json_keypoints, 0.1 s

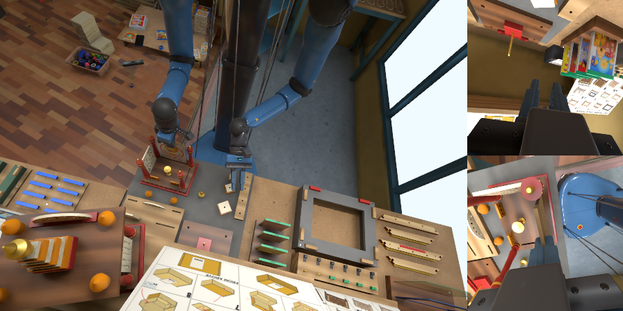R 343 -178 982, 0 -2 -100, -100 3 0, 4. L 451 118 986, 84 22 -50, -26 97 0, 21. Base. Camera 764 65 1822, -47 1 -89, -22 97 13
{"right": {"points": [343.2, -176.2, 1102.4, 355.1, -178.6, 982.4, 331.0, -178.0, 982.5]}, "left": {"points": [350.6, 91.7, 1046.0, 445.9, 138.1, 986.3, 456.5, 98.7, 986.5]}, "base": [0.0, 0.0, 0.000]}

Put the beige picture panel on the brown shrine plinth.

{"right": {"points": [343.8, -174.9, 1098.2, 353.5, -177.6, 978.2, 333.6, -177.1, 978.2]}, "left": {"points": [350.6, 91.9, 1046.0, 446.1, 138.0, 986.2, 456.5, 99.1, 986.4]}}
